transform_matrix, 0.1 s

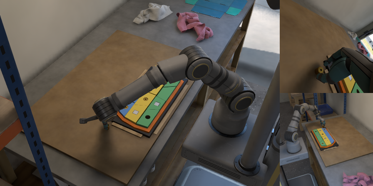R 453 267 886, 0 0 -100, 50 -87 0, 16, tips 13 19 105, 13 59 106, 6 37 62. Base. Camera -34 904 1798, 35 -64 -69, -87 -49 1
matrix: 0.865 0.502 0.002 0.453 0.502 -0.865 -0.003 0.267 0.000 0.004 -1.000 0.886; gripper: 0.016; thumb: 0.013 0.019 0.105; index: 0.013 0.059 0.106; middle: 0.006 0.037 0.062
base: 0.000 0.000 0.000

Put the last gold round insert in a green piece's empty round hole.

matrix: 0.865 0.502 0.002 0.452 0.502 -0.865 -0.002 0.265 0.001 0.003 -1.000 0.877; index: 0.012 0.059 0.106; middle: 0.005 0.036 0.061
